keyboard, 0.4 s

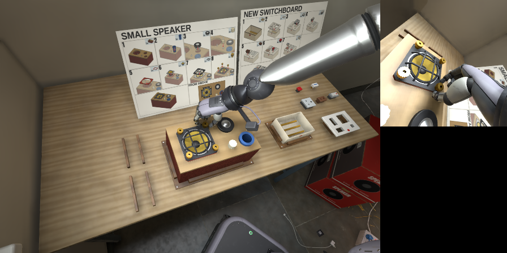R 91 491 309, 0 100 0, -100 0 8, 14, tips 12 20 104, 13 58 105, 5 36 62, -8 34 55. Base. Camera 630, 8 85 52, 100 -9 0

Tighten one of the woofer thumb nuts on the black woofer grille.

> x9 thumb 0 3 0 index 0 -4 0
